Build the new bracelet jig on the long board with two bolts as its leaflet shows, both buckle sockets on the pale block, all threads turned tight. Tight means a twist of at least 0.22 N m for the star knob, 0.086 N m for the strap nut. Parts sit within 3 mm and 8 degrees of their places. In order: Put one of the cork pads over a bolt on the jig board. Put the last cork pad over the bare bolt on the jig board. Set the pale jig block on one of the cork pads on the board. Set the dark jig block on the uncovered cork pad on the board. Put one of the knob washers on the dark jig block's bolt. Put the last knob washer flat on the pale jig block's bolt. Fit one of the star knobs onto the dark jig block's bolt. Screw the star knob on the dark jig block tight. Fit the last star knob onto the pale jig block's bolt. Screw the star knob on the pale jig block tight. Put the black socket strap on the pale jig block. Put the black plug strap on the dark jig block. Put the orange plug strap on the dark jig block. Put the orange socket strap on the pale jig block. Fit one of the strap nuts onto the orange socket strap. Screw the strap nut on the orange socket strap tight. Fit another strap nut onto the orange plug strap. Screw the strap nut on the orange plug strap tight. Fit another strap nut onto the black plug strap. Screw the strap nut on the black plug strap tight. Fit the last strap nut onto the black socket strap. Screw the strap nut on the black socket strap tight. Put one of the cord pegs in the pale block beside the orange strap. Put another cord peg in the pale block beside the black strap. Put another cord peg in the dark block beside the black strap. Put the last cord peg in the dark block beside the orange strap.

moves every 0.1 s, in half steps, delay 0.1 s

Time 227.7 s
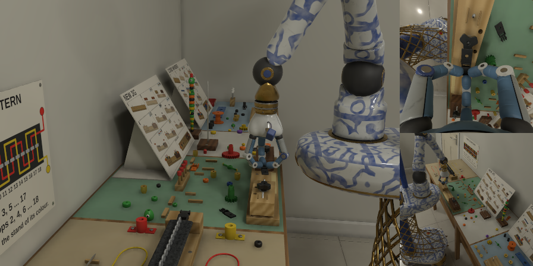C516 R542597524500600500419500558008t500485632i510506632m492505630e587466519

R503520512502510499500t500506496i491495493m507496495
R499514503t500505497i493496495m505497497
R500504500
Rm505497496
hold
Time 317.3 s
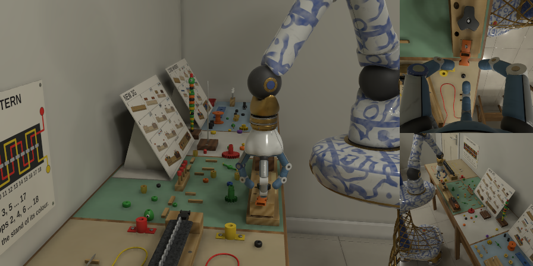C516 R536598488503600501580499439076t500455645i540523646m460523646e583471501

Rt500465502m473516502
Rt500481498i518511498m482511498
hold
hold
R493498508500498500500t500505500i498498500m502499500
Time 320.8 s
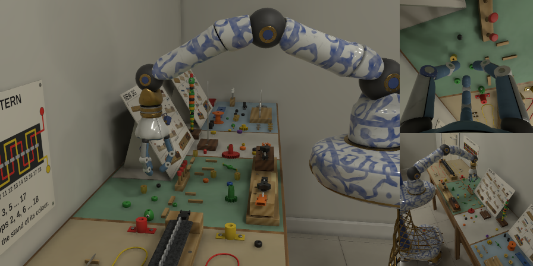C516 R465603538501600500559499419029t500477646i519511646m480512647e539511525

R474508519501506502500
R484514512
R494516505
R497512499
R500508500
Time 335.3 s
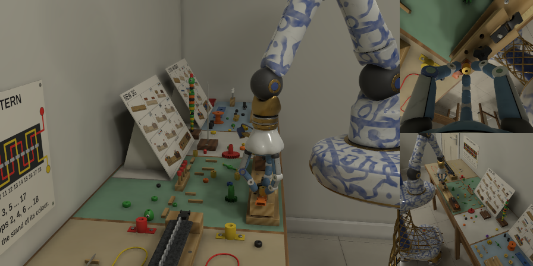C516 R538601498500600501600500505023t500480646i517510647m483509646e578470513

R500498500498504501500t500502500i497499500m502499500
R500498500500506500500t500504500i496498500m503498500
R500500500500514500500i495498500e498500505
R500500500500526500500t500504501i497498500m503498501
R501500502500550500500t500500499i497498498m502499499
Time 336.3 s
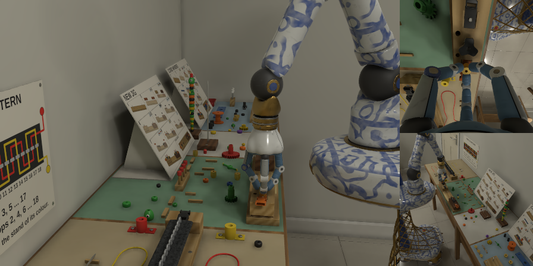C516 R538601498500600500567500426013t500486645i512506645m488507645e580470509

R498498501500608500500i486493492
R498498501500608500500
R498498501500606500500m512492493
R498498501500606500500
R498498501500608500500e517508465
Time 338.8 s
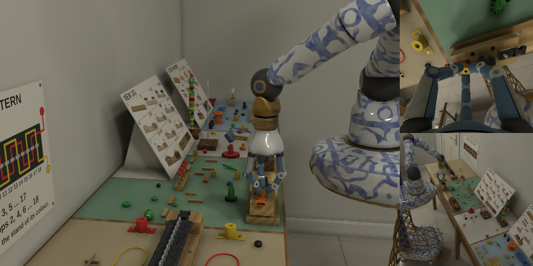C516 R538601498500600500586500550012t500485645i511507645m487507646e598493466

hold
Rt500505498i494496497m507496497
R498496501500494500500t500501500i499500500m501500500
R498492501500484500500t500499500i501500500m499501500
R500490500500470500500t500498500i501501500
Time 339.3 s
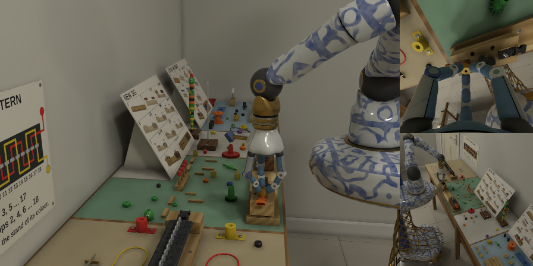C516 R538600498500600500584500555015t500485646i512507646m485508647e598492466

R500492500500448500500i501500499m499500499
R501498502500426500500e495480518
R500500500500410500500t500499500i503502500m498501500
R500500500502398499500t500498501i504502501m498502501
R500498500500394500500t500498501
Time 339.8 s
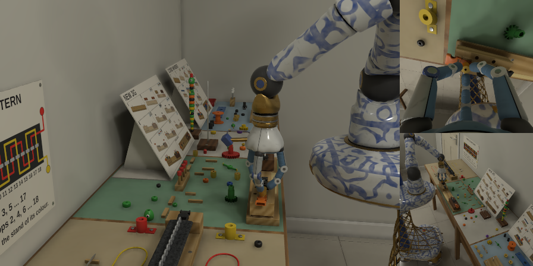C516 R538600498500600501524499597019t500482646i515509645m484508646e596486473

R500498500500396500500t500498501e488470535
R501500502500394500500
R500500500499394498500m500501500
R500498500499394498500t500499500e487478533
R500498500500392500500
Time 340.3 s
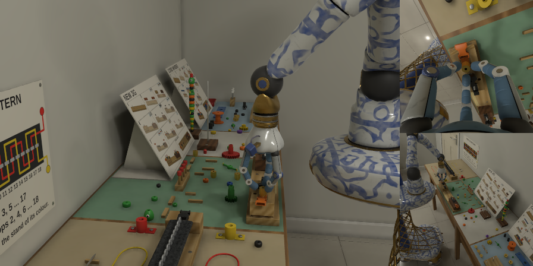C516 R538599498500600500430500571023t500481647i516509646m483510647e592478483

R502500499500394500500
R500500500499394498500
R500498500501396497500
R500498500500396500500e490488529
R500500500500394500500
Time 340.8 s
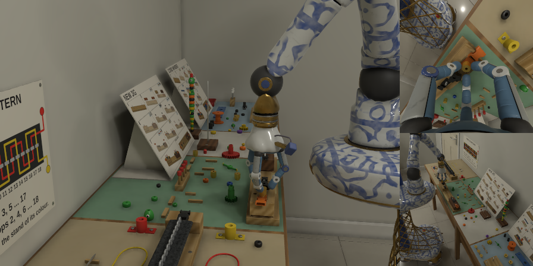C516 R538599498500600500403500477023t500480646i517509646m483510647e588473493

R500500500500394500500
R500500500499394498500
R500498500499394498500
R500498500500394500500e490494525
R500500500500394500500
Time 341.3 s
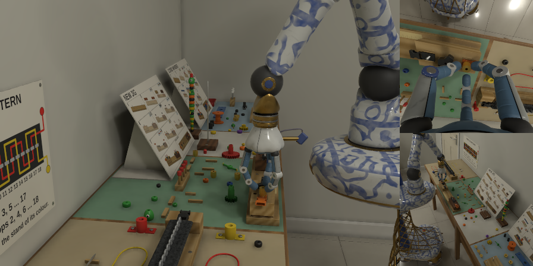C516 R538599498500600500470500405023t500480646i517509646m483510647e585470502

R500500500500394500500
R500500500500394500500
R501498502500396500500
R500498500500396500500e491498522
R500500500499394498500
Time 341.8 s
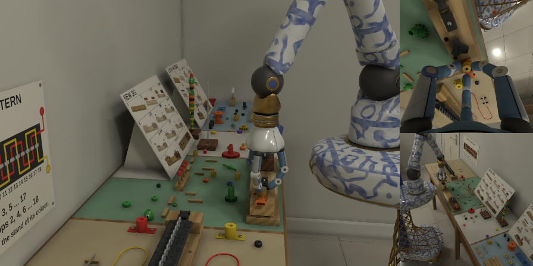C516 R538599498500600500566500425023t500480646i517509646m483510647e581469509

R500502500501394497500
R500506500500394500500
R500508500498402501500
R501506502500440500500
R500502500500480500500
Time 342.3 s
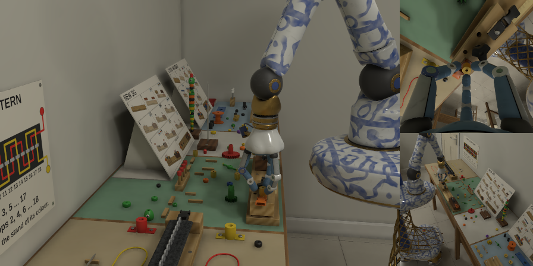C516 R538601498500600501600500503023t500480646i517509646m483510647e577469515

hold
hold
R500500500500504500500t500503500i499499500m502498500
R500500500500506500500t500505500i497498500m504497500
R500500500500514500500
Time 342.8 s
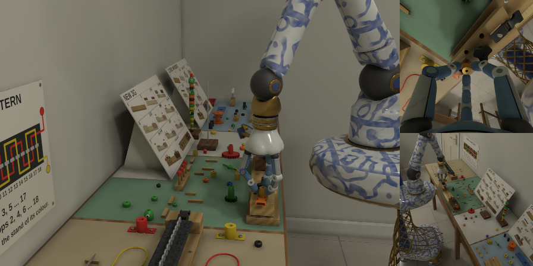C516 R538601498500600501600500502020t500482647i516509646m484509647e577470515

R501498502500528500500t500504500i496498500m503498500
R501498502500550500500t500503499i497499499m504498498
R500500500500572500500t500507496i491495495m510494494
R500500500500592500500t500511493i486493491m516491490
R500500500500602500500t500511494m514491491e514502469
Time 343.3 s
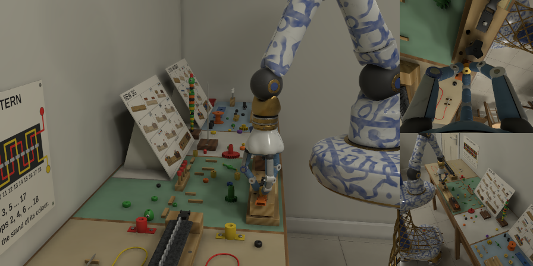C516 R538601498500600500585500448013t500486646i513506646m487508646e579470512

R500500500501604502500i486494492m514491491
R500498500501606502500
R500498500500606500500
R500498500500606500500
R500498500500606500500
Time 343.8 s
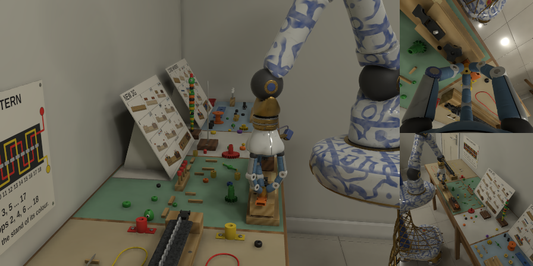C516 R538601498500600500500500400013t500486645i513506645m488507646e582470504

R500498500500608500500e513508467
R498498501500608500500
R498498501500606500500
R498498501500606500500
R498498501501608502500e518512463
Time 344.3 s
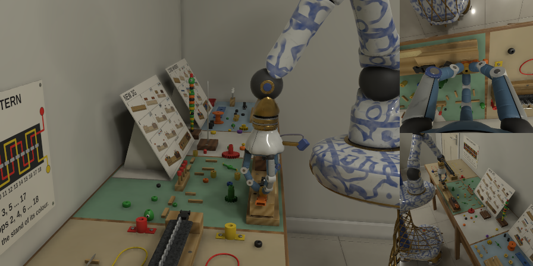C516 R538601498500600500414500449013t500486645i513506645m488507645e585473496

R501498502501604502500
R499498503500604500500
R499500503500606500500
R498498501501608502500e518520458
R500498500501606502500
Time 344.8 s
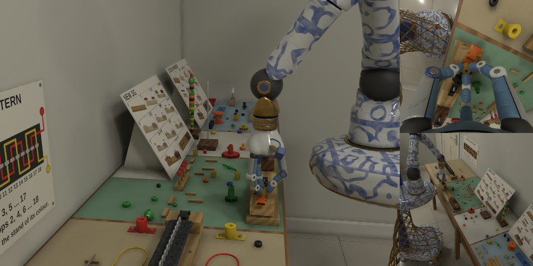C516 R538601498500600500412500548013t500485646i513506645m488506645e590477486

R499500503500604500500
R499500503500606500500e515526462
R499498503501606502500
R501498502501606502500
R499500503500606500500e515530462
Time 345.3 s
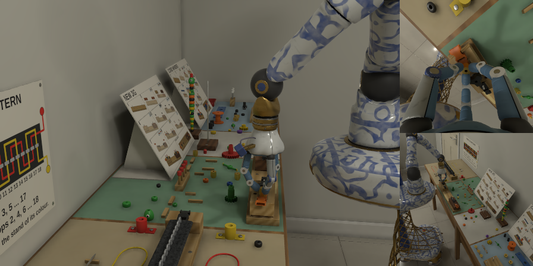C516 R538601498500600500495500600013t500485646i512507645m487506645e594483476

R499500503500608500500
R501498502503608501500
R501498502502606499500
R501500502500600500500e509532469
R499500503501560502500t500511494i489493493m515493492
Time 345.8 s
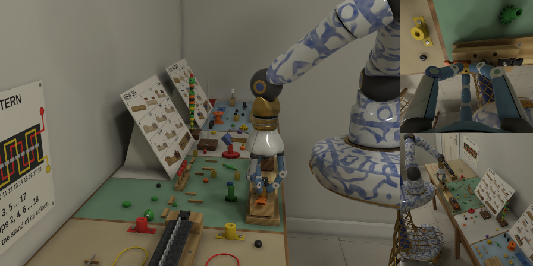C516 R538601498500600500582500557012t500486646i511507645m487506645e597492467

hold
R499498503500502500500
hold
Rt500508496i491494495m512494494
R501498502500498500500t500503499i497498499m504498498
R501496502500494500500t500499500i501500500m499500500
R501492502500482500500t500499500i501501500m499501500
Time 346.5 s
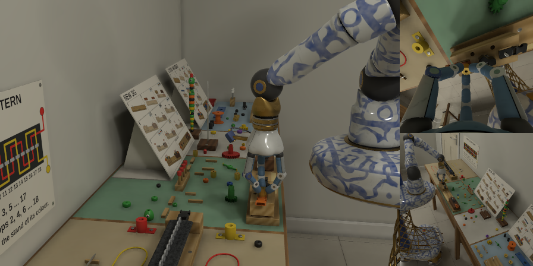C516 R538601498500600500586500550014t500485646i512507645m486507646e598493466

R501490502500468500500t500498499i502501499m499501499
R500494500502448499500
R500498500501426497500t500499500m499500500
R500498500499410498500t500498501i502501501m498501501e490476525
R500498500500398500500t500498501i502501501m498502501
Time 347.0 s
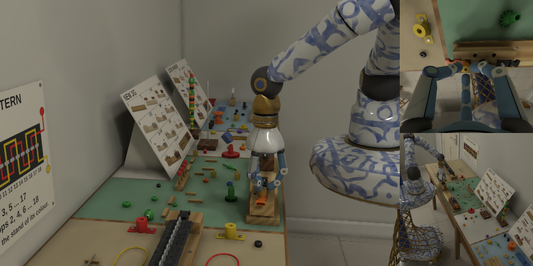C516 R538600498500600500552499585018t500483645i514508645m484508646e596487471

R500500500500394500500t500498501i503501502
R500500500499392498500
R500498500499396498500e488474535
R500498500500396500500t500499500
R500500500500394500500
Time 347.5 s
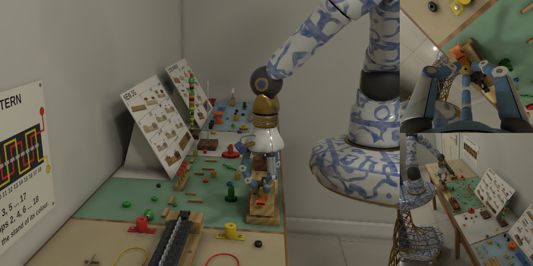C516 R538600498500600501455500589023t500481646i517509647m483510646e593479481

R500500500499392498500e486478536
R500498500499394498500
R500498500500394500500
R500500500500396500500
R500500500499394498500e485488529
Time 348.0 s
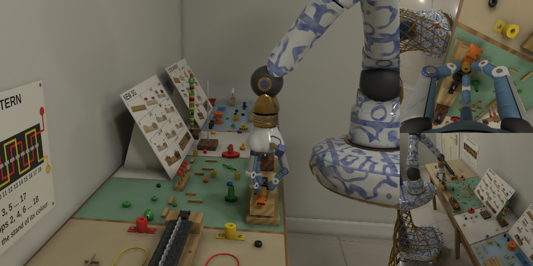C516 R538600498500600500400500507023t500480646i517509647m483510646e589473492

R500500500499394498500
R500498500500394500500
R501498502500394500500
R500500500500394500500
R500500500500394500500e489496523
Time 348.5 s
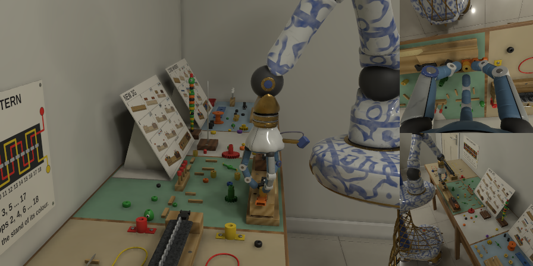C516 R538600498500600500442500419023t500480646i517509647m483510646e585471501

R500498500501394497500
R500500500501394497500
R500500500500394500500
R500500500498394501500
R500498500500394500500
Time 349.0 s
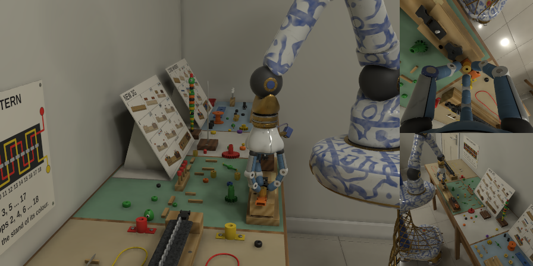C516 R538600498500600501540501408023t500480646i517509647m483510646e581469508

R500498500500394500500e492498520
R500500500499396498500
R501506502499396498500
R501510502500402500500
R502508499500438500500
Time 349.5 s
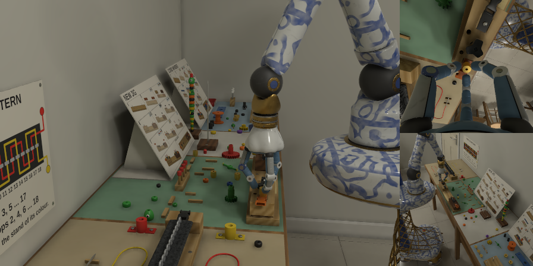C516 R538601498500600501599500486023t500480646i517509647m483510646e578469515

hold
hold
R498498501
Rt500502500i498499500m502499500
Rt500504500i496498500m504498500
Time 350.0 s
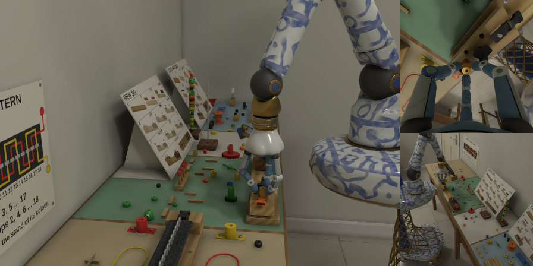C516 R538601498500600501600500503023t500481646i517509647m483509646e577470515

R500500500500506500500
R500500500500516500500t500504500i497498500m504498500
R500500500500526500500t500502499i495498498m504498498
R500500500500548500500t500506497i490494495m509495495
R500500500500572500500t500510495i484492491m515491491
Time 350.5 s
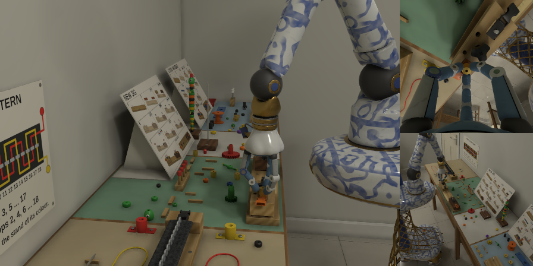C516 R538601498501600500598500480014t500485646i513507646m487508646e578470514

R500500500501592502500t500511494i484492490
R500498500501602502500t500510495i485492491
R500498500500606500500
R500498500500606500500e515504471
R500498500500608500500
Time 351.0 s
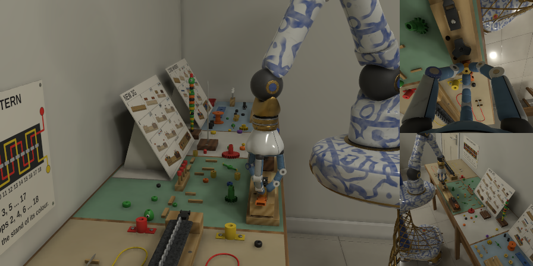C516 R538601498500600500540500408012t500486645i513506646m488507646e581470507

R500498500500606500500
R499500503500604500500
R498498501503606501500e515506466
R498498501503606501500
R500500500500606500500
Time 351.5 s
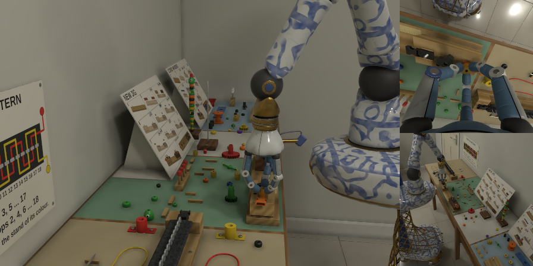C516 R538601498500600501442501419012t500486645i513506646m488507645e584472499

R501498502498606501500e515508466
R499498503501604502500
R501500502501606502500
R499498503500608500500
R499498503500608500500
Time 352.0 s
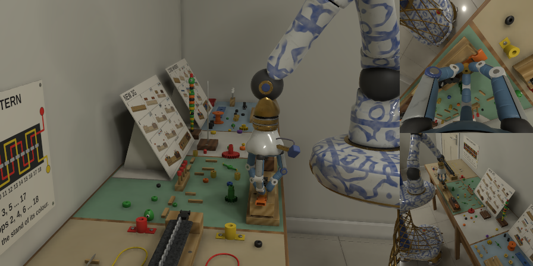C516 R538601498500600500400500508012t500486645i513506646m488507645e588475490

R500500500501606502500i484494491m512492492e517520461
R501500502501606502500
R501498502500606500500
R499498503500606500500e517526461
R499500503501606502500
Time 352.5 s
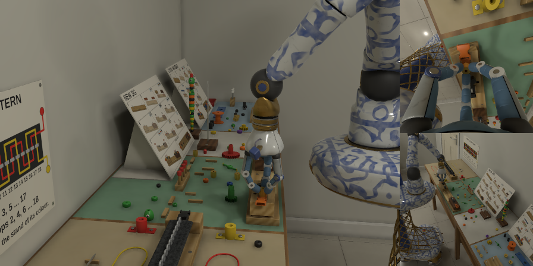C516 R538601498500600500456500590012t500485646i512506646m487506645e592481480

R501500502501606502500
R501498502500608500500i486493492
R501498502500608500500e515532462
R501500502501606502500
R501500502501604502500
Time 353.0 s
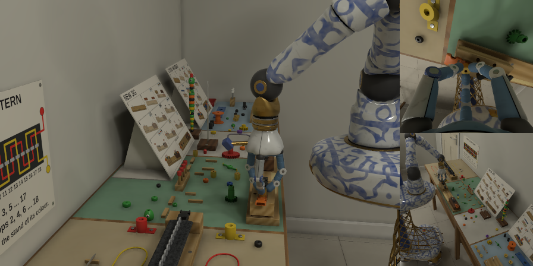C516 R538601498500600500555500584012t500485645i511507646m487506645e596489470

R499498503500598500500e510532471
R498498501500562500500
Ri488492492m515493492
hold
hold
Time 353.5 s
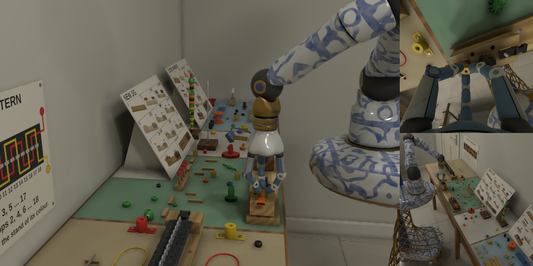C516 R538601498500600500587500550012t500486645i511507646m487506646e598493466

Rt500505497i494496496m508496496
R501496502500494500500t500499500i499500500m500499500
R501492502500482500500i501500500m499500500
R500490500502470499500t500499500i501501500m499501500
R500492500502448499500t500498500i502501500m499501500
R500498500499426498500i502501500m499501500
